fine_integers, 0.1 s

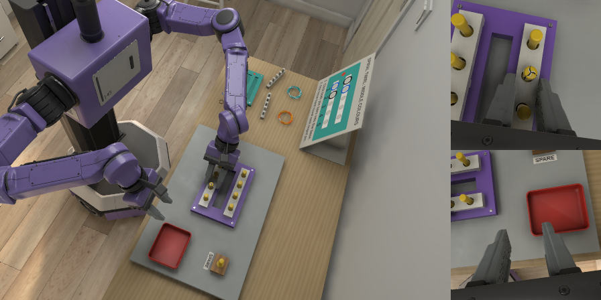R 515 -274 140, 49 12 -86, 24 -97 1, 40. L 566 -92 53, 12 -53 -84, -98 -21 0, 27. Base. Camera 745 -526 1057, -18 47 -86, 83 54 12
51510,-27399,13997,-29552,-3637,-8040,4000,56640,-9226,5299,21128,-17006,6274,2735,0,0,0

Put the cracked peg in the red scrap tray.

51516,-27395,13994,-29553,-3638,-8039,4000,56653,-9239,6481,21130,-17016,6284,1499,18,0,5
